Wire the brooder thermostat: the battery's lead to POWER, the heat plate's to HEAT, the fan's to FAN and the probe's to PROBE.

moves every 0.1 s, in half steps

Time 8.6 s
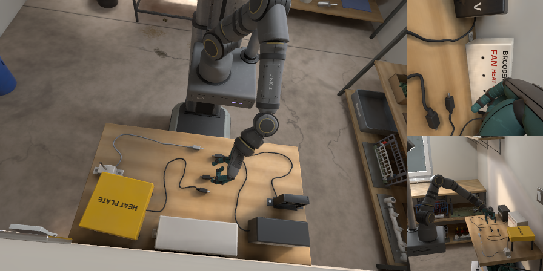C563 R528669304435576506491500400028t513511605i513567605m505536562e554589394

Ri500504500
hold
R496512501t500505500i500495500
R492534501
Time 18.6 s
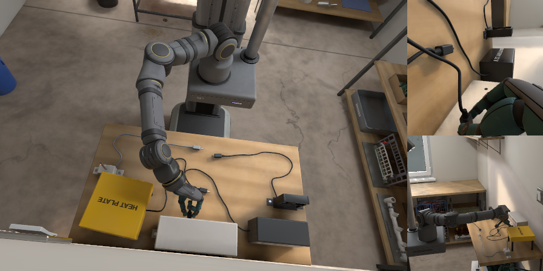C563 R509673274494577437599500490004t515529605i513553606m506538553e481634382

R501466522508514489500t500494499i500505499m500500501
R501470518513522480500t499487499i500510499m500501503
R500478512518530473500t499484500i500514500m500500504
R500482510519532469500t498485500i500512500m500500505
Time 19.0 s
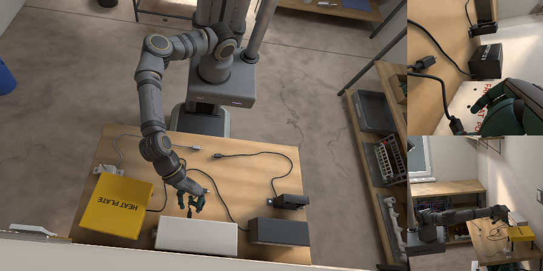C563 R510669277495581442598492480020t514518604i513563605m506538556e480630385

R500484510521532468500m500500505
R500484512521532468500m500499504
R500484512521532468500m500499503
R498486512519534469500
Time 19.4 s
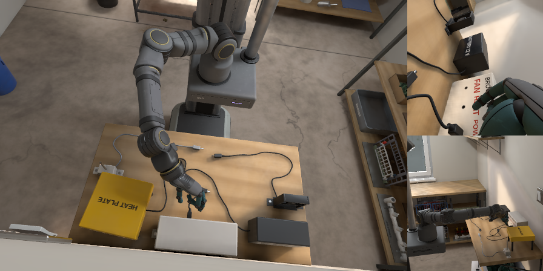C563 R510666280501589454588477458032t513509604i513570605m506537561e479627387

R498488514520532471500
R498490514520532471500
R496492515522532470500m500500501
R497494517521534468500
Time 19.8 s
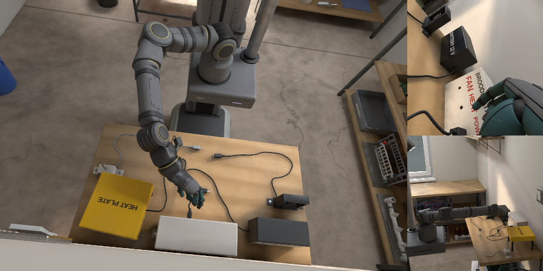C563 R510665282509593464574470440032t513508604i513570605m506537562e478624390

R497494517521534468500
R497496517521534468500
R497498517519532469500
R497500517519532469500
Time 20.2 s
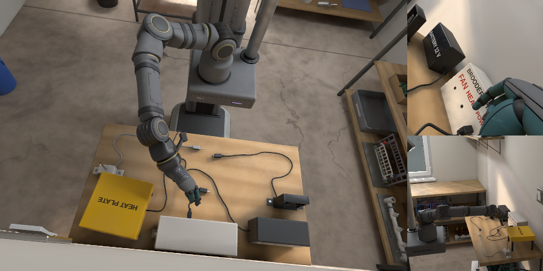C563 R509665285519594472555466424032t513508604i513570605m506537562e478620394

R497502519520532471500
R497504519522532470500
R495506519522532470500
R497506517521532468500
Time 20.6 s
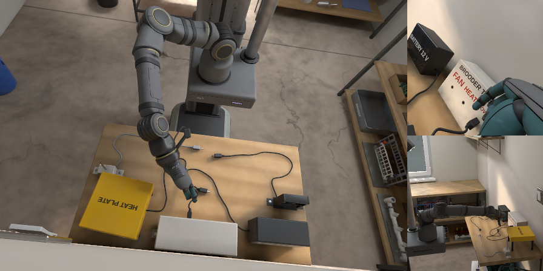C563 R509665289531593479534468412032t513508604i513570605m506537562e478617397

R495506517521534468500
R497508517521534468500
R497508517520534471500
R495510517520532471500
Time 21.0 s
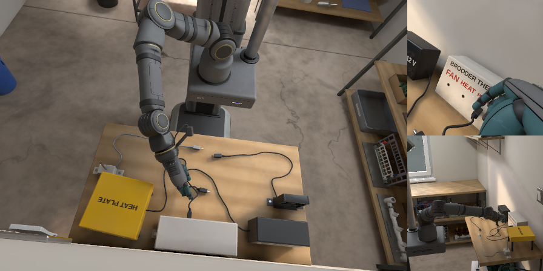C563 R509666292543588482511475404032t513508604i513570605m506537562e479613400

R495508517520532471500
R495510517521532468500
R495510517521534468500
R497510517521534468500
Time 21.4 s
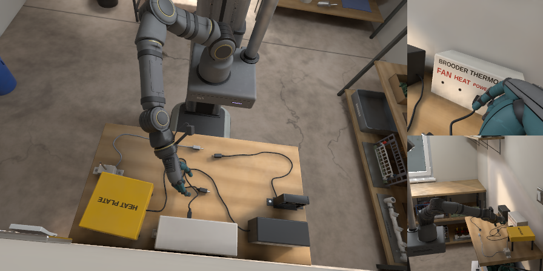C563 R509668295555582483490487401032t513508604i513570605m506537562e480610402

R497510517520532471500
R497510517520530473500
R496508513515522479500
R497504507
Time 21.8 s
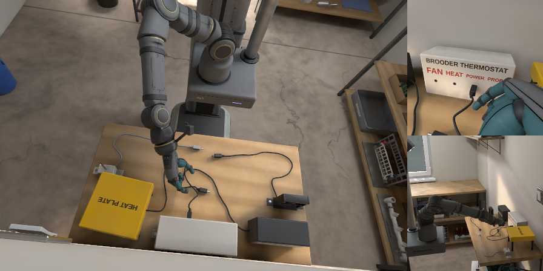C563 R508669297563575482474498403032t513508604i513570605m506537562e482607404

hold
hold
hold
R525502492500496500500t500506500i500495500
R548506484500494500500
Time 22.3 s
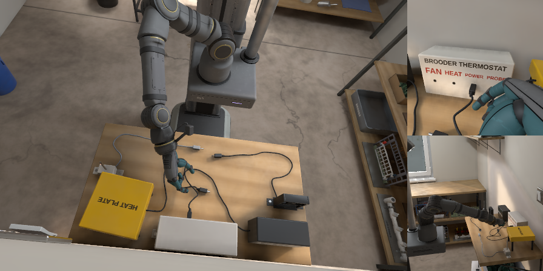C563 R509669297564574482472500404031t513510604i513569605m506537562e482606404

R566520480500492500500i500495500
R562536480500492500500t500504500i500495500
R543554487500492500500t500504500i500495500
R521566493i500495500
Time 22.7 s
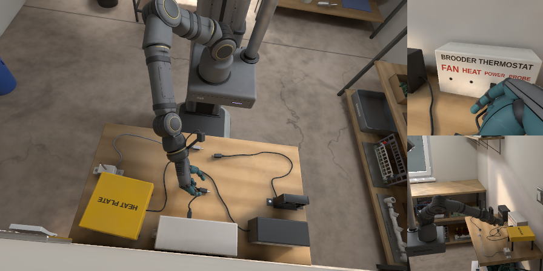C563 R518673294565574485476500403022t513515604i513563605m506537562e483608398

R504566497500496500500t500503500i500496500
R498556500t500503500i500496500
R498536500t500503500i500496500
Rt500503500i500496500
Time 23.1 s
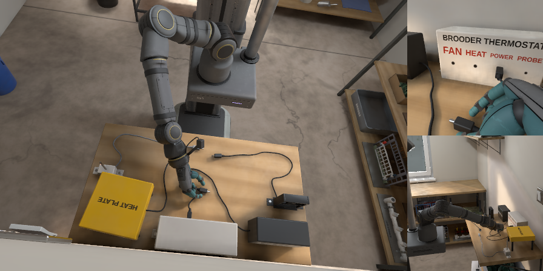C563 R519684294566574486479500402016t513519604i513557605m506537562e480615395

Rt500503500i500496500
Rt500503500i500496500
Rt499504500i500495500
Ri500495500
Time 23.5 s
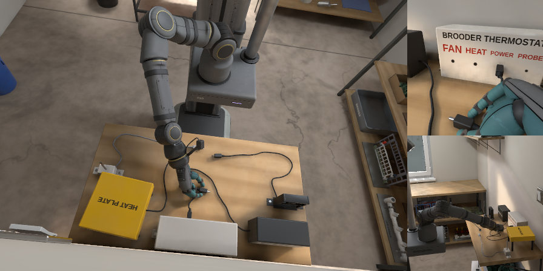C563 R519684294565574486479500402010t513522604i513553606m506537562e480615395

Rt499504500i500495500
Rt500504500i501494500
Rt500504500i501494500
Rt499502500
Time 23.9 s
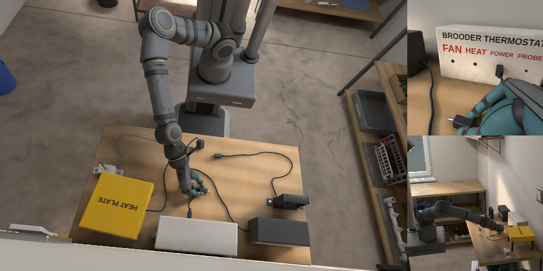C563 R519684294565574486479500402005t513525604i514548606m506537562e480615395

Rt500506499i501492498m500500499
Rt500512497i502487495m500500497
Rt501516495i503483493
Rm500500497
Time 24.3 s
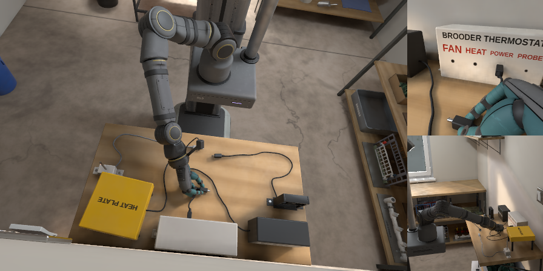C563 R519684294565574486479500402003t513526605i514546606m506537560e480615395

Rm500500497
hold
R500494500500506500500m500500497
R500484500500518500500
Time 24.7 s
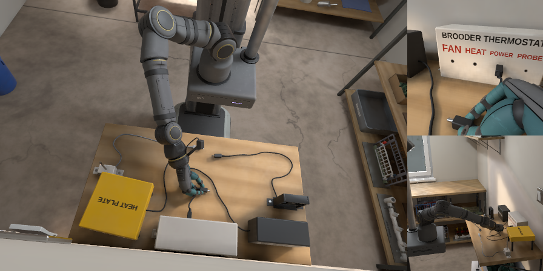C563 R519684294565574485477500403003t513526605i514546606m506537557e480615395

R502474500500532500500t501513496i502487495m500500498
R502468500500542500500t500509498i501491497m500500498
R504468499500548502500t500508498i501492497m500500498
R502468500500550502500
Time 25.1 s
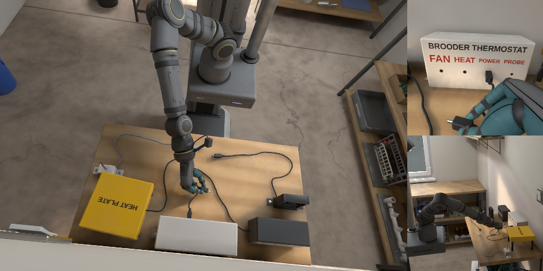C563 R519679293560575471456501410004t512526605i514546606m506537554e487605396

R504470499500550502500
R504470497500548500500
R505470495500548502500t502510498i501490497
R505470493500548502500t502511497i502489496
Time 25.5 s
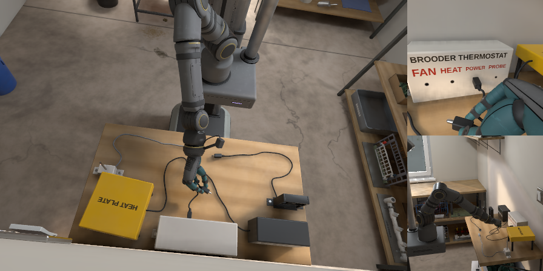C563 R520675293550575456433501426003t512526605i514546606m506537554e502593395

R507470491500550502500t502512496i502487495m500500499
R508470487500550500500t502513496i502487495
R511476482500550500500t502514495i501486494
R513488480500548502500t502515495
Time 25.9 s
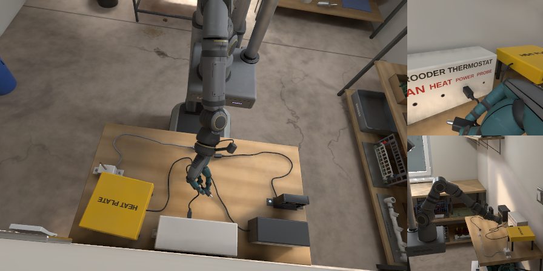C563 R520670290536575444415501447001t512527604i514545606m506537553e519587393

R515500477502548502500
R512508476502548502500i503486494
R510512474502550502500t503514496
R508512472502550502500t503513497i501487495
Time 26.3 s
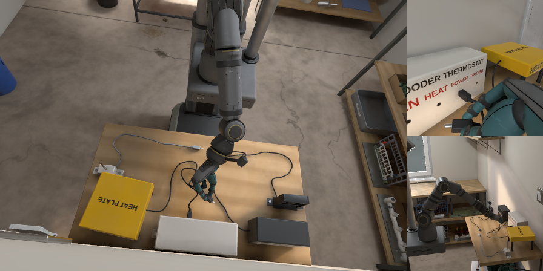C563 R522671286521575438405500468000t510528604i518544606m506537553e524589387

R508512472502550500500t504508498i497492497m500501499
R506512473500548500500t505507498i498493497
R504512473500546500500t505507498m500500501
R501514469500540502500t502507498i501493497
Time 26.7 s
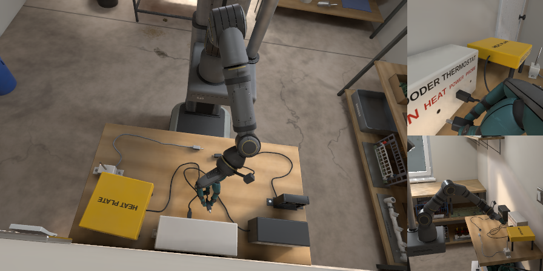C563 R522673281501576435400500498002t513526605i514545606m506538553e527596378

R500512474500532502500
R499508482t501508498i501492498m500500501
R499504492500508500500i501493498
Rt501507498i501492497
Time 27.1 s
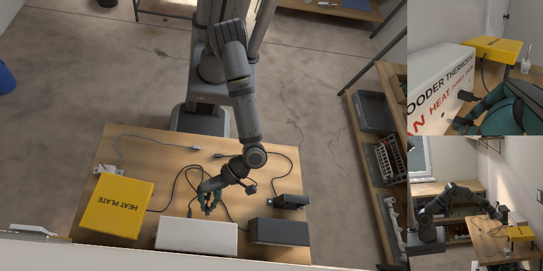C563 R522675278494576435400500509003t513526605i514546606m506538554e529601372

hold
hold
R500498498504506499500
R497496494510514500500
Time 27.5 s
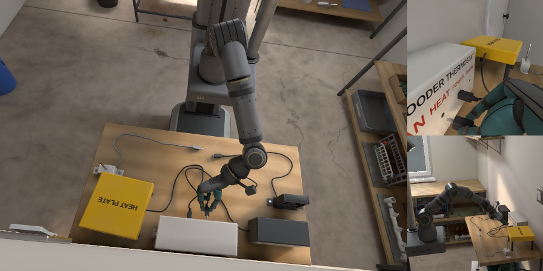C563 R522674278493577436401500511004t513525605i514546606m506538554e529601372

R499496492514518500500
R496498490516520500500
R496500490t500508498
R496500490506508499500
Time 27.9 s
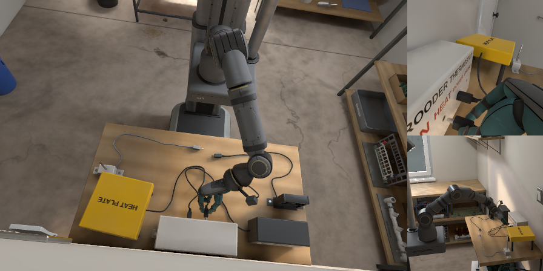C563 R521675277487581443402499520004t512525605i514546606m506538554e530606368

R498500490
R498498488
R500498488
R500498490
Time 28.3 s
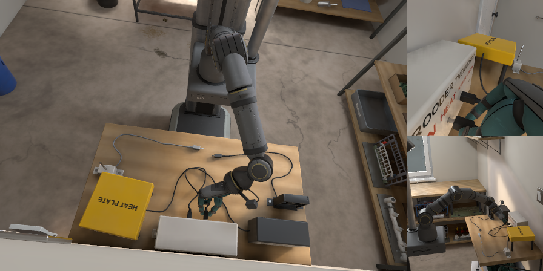C563 R521674275487582444402499521004t512525605i513546606m506538554e530608367

R501498492
R501500494t501509498i502489497
Rt501511497i502488496m500500499
Rt502512497i502486495
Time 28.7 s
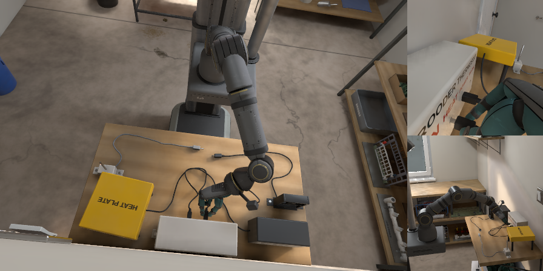C563 R522674275487582444402499521003t511526604i513547606m506538554e530608366

Rt503512497i503484494
Rt503514496i503483493m500500499
Rt504522492i504476488
R501500496t504528487i503469482
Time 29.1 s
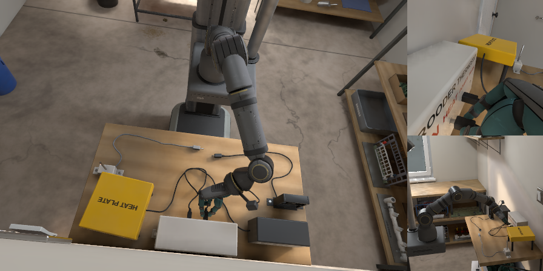C563 R521674274487582444402499521002t510527604i515546606m506538553e530608366

R503500493t505529487
R505500491t506529487
R504500487t507529487
R505500481
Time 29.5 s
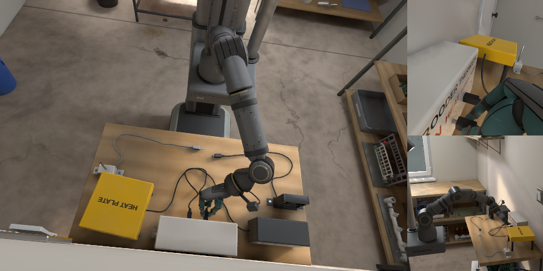C563 R522674274486582444402499521002t509528604i514546606m506538553e531609366

R505500477
R506502473
R506504473
hold
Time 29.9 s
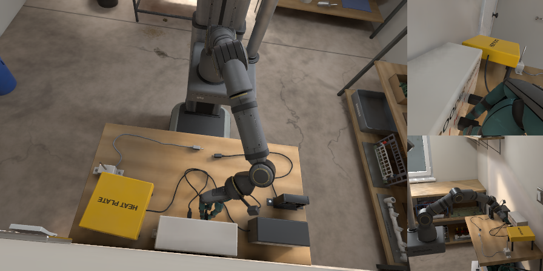C563 R522674271486582444402498522001t507529603i514547606m506538553e531612364

hold
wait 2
R504502497
R501500508
R500500510
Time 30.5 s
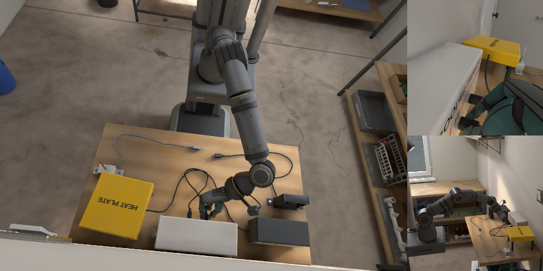C563 R522674272486582444402498521001t507529603i514548606m506538553e531611364

Rt508527487
hold
hold
hold
R500500502t503515495i502483493
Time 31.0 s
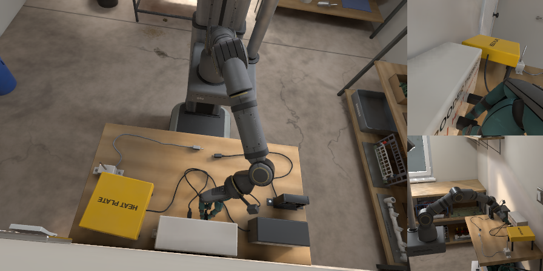C563 R522674272487581443402499521001t508529604i514547606m506538553e531610365

R500500500t500501500i500500501
Rt500499500i499501500
R500496500t500498500i498501500
R500482512502498502500t500498499i499501499
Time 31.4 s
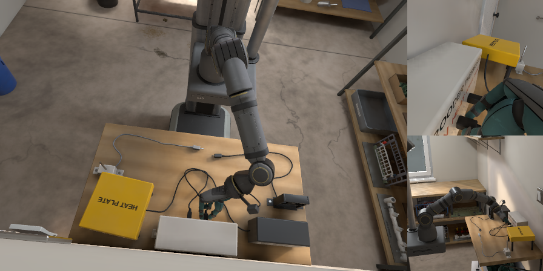C563 R522674272487581443402499521005t508527604i515550607m506538553e531610365

R502466524505494503500t500497499i499502499
R503456532511486508500t502493500i499509498m500499504
R503456532519476515500t503488501i499514499m500499503
R503462532525468518500t503485501i499516499m500499506
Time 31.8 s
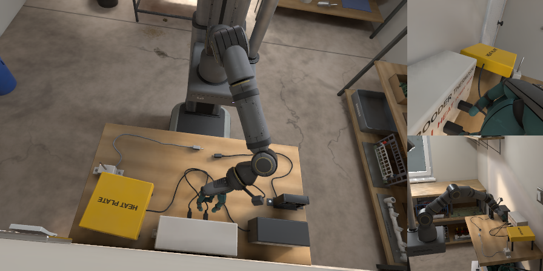C563 R522668277487584448401492512018t511518604i513561605m506537556e530604369

R505468534530464522500t502487501i499512500m500500505
R508474537530464522500t502493500m500500505
R510478539530464522500t501498500
R512486541530464522500
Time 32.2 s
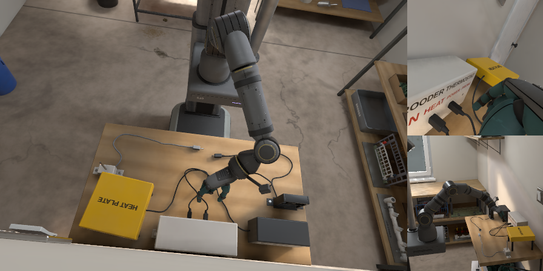C563 R524664283486590459403480489032t512509605i513570605m506536561e530598375

R513492543530464522500m499500501
R515498542530464522500
R515502542528464522500m500500501
R517504542528464522500
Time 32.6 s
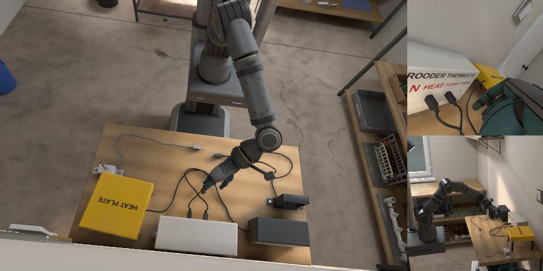C563 R526663291481594471410472466032t512509605i513570605m505536562e530593380

R517506542530464522500
R517506542530464522500
R516508540530464522500
R516508540529464520500
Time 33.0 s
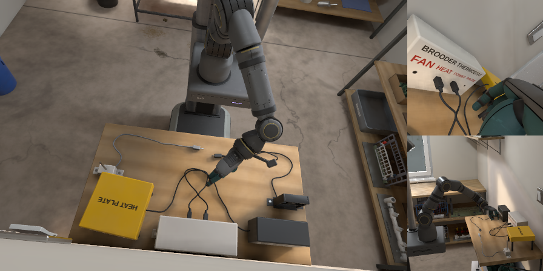C563 R529665298474595482424469444032t512509605i513570605m505536563e530590385

R517508542529464520500
R517508542530464522500
R517508544528464522500
R517508542528464522500
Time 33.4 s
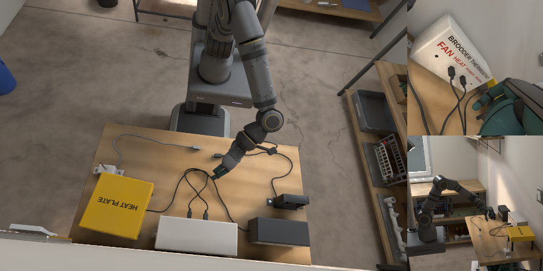C563 R531666305466593491441471425032t512509605i513570605m505536563e531587389

R517508542530464522500
R519508542530464522500
R519508542530464522500
R517508544529464520500
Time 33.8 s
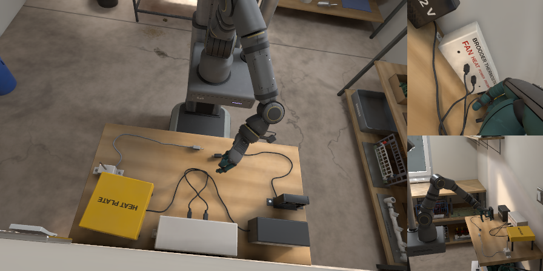C563 R534667311457590497459477412032t512509605i513570605m505536563e532585394

R517508544529464520500
R517508544529464520500
R517508542530464522500
R517508542528464522500
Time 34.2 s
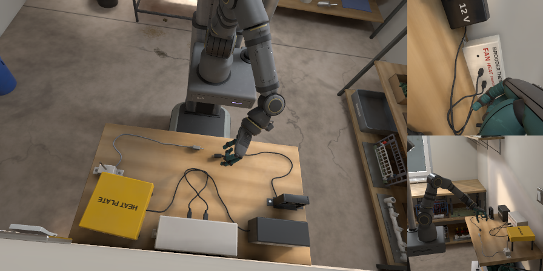C563 R537668319446584501480489403032t512509605i513570605m505536563e533583399

R517510542527464520500
R513506530521474515500
hold
hold
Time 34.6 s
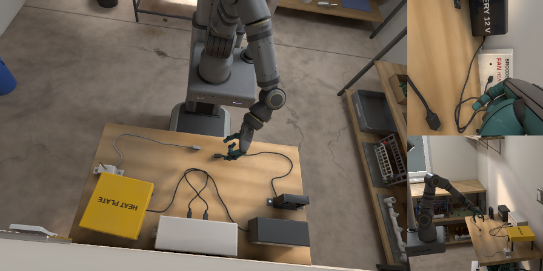C563 R539669324438578502497500400032t512509605i513570605m505536563e534582402

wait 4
R498500498
hold
hold
R494524499500496500500t500505500i500495500
R490548500500492500500
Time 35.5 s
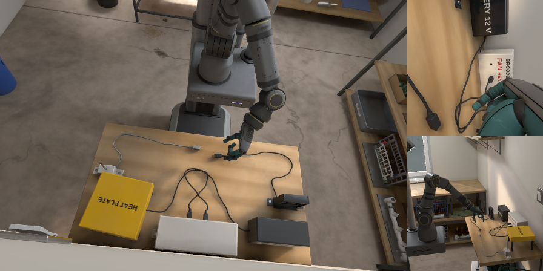C563 R539670324438578502497500400030t513510605i512569605m505536563e534582402

R486568502500490500500t500505500i500495500
R486570502500490500500t500504500i500495500
R488560502t500504500i500495500
R492548501t500504500i500495500
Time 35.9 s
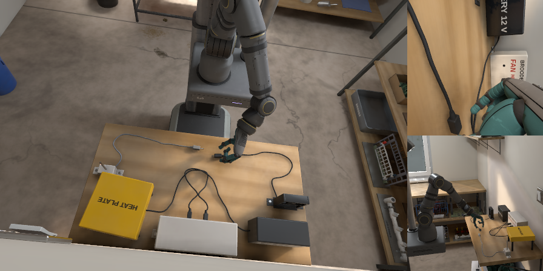C563 R537681324438578499503500400021t513515605i513562605m505536563e533584395

R494530499t500504500i500495500
Rt500505500i500495500
R498504500t500505500i500495500
Rt500505500i500495500
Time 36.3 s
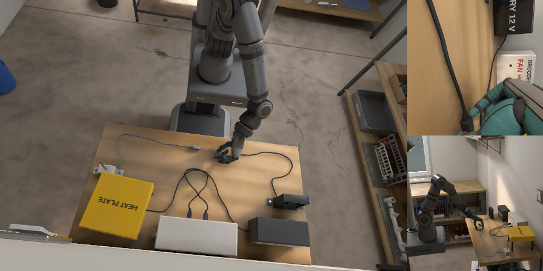C563 R536684324438578498503500400015t512519605i513557605m505536563e532586392

Rt501505500i501494500
Rt501505500i501494500
Rt501506500i501494500
Rt500505500i501493500
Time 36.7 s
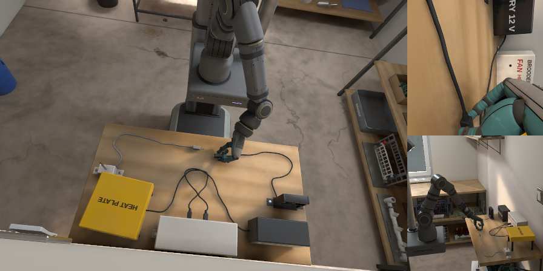C563 R536684324438578498503500400005t513526605i513551606m505536563e532586393

Rt500506500i501492500
Rt500503499i501494498
Rt501508497i502490496m500500498
Rt502514495i503487494m500500497
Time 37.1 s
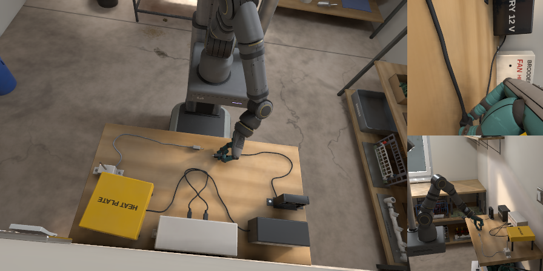C563 R536684324438578498503500400003t512526605i514547606m505536562e532586393

Rt502517494i502487494
Rm500500497
Rt502514495
Rm500500497
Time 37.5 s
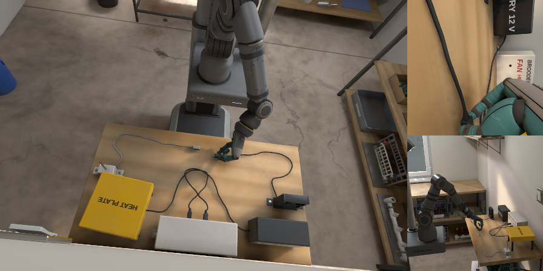C563 R536684324438578498503500400002t512528604i513548606m506537558e533586393

R497490496500494500500
R496472490500482500500
R498452484500470500500t502512496i502488495m500500497
R497442480500458498500t501507498i501492497
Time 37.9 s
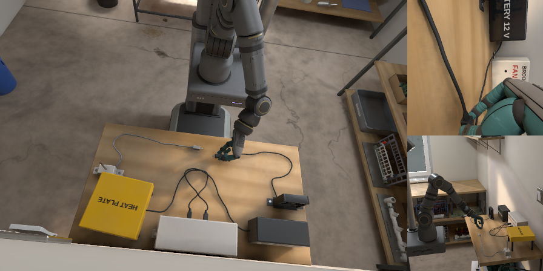C563 R536680323438578492513500401002t513528604i513548606m506537555e533584397

R498444474500454498500t501506499i501493498
R497450466500450500500m500501499
R497460458500450500500t501508498i501491497
R496470450500450500500t502510497i502490497
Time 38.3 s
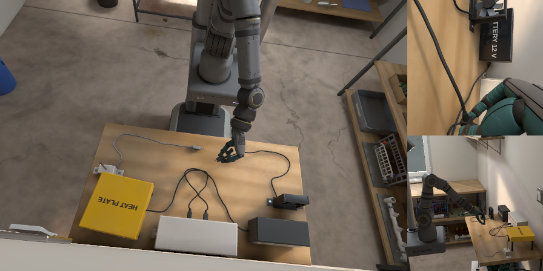C563 R536672317443578475540500408003t513527605i513548606m506538554e533581407

R496480446500450500500t502511496i502489496
R495490442500450500500t502513496i502488495m500500499
R495496442500450500500t501513495i502486494
R493502442502450500500t501514495
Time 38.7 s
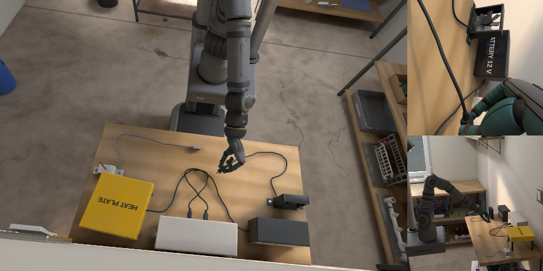C563 R536670308451578462561500421002t513528604i513548606m506538553e530581404

R495504442502450500500
R495502440502448500500
R494500438500448498500
R494498436498448498500
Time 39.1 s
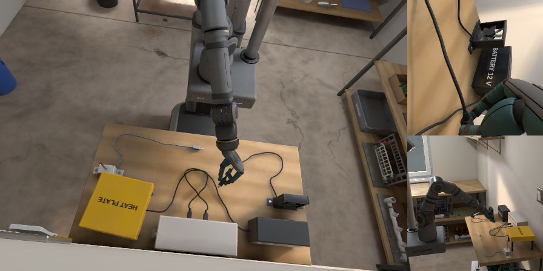C563 R536671297465579450583501444002t513528604i513548605m506538553e516586397

R492500436498450498500
R492504438498450498500
R492508438498450498500
R493512440498450498500e437588445
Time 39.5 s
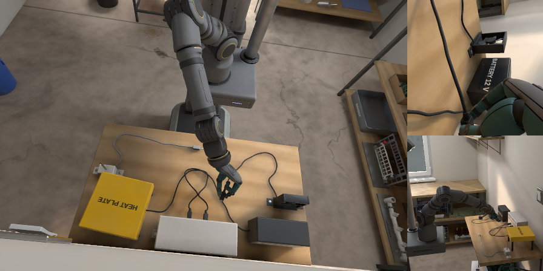C563 R535671287481579442595500470002t513528604i513548605m506538553e499598389

R491514441498454500500e457584444
R493518440500462500500
R493518453500474500500
R495512470
